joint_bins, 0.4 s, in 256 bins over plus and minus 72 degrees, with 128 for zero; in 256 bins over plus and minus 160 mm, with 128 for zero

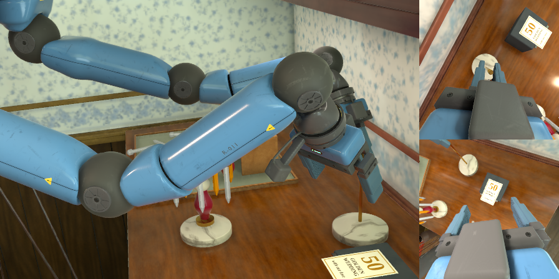R joints 1 59 65 30 -105 -39, 754 -121 285, 27 48 -84, 79 -60 -9, 94. L joints 5 64 38 26 -83 -54, 812 182 189, 34 -41 -85, -77 -64 0, 21. Torso joints 633. Base. Camera 704 -837 637, -20 91 -36, 98 18 -8

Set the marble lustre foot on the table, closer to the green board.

128 128 128 128 128 128 255 128 128 130 128 127 129 1 128 128 128 128
